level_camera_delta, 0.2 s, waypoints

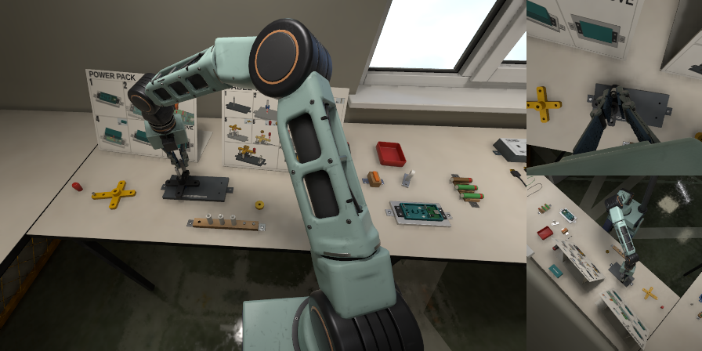R -274 535 518, -7 98 19, 94 0 34, 13. Base. Camera 1428, 0 76 65, 100 0 0

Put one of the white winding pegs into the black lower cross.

R500507500500500500487 B500500500
